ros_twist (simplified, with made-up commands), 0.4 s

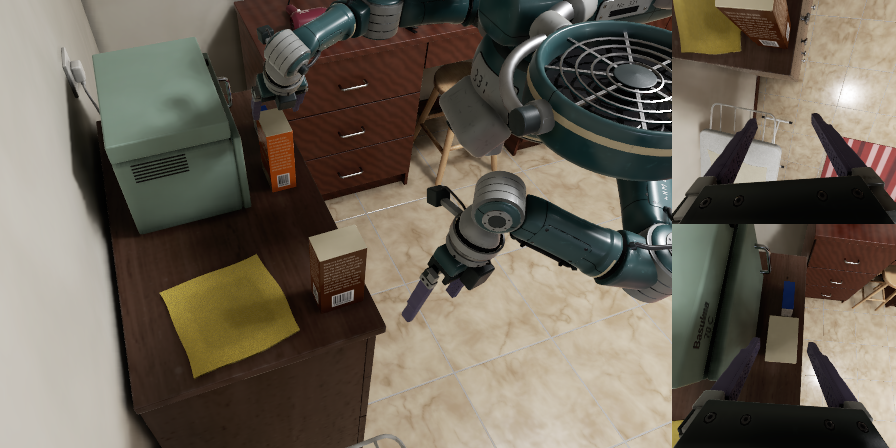R 458 -222 204, 0 -53 -85, -100 0 0, 70. L 363 278 183, 18 -11 -98, -96 -25 -14, 80. Camera 660 656 873, -23 -62 -75, -94 35 1

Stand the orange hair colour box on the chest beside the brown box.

right_twist: {linear: {x: 0.007, y: -0.058, z: -0.158}, angular: {x: 0.00, y: -0.01, z: -0.02}}
right_gripper: {position: 0.067}
left_twist: {linear: {x: 0.000, y: 0.000, z: 0.000}, angular: {x: 0.00, y: 0.00, z: 0.00}}
left_gripper: {position: 0.080}
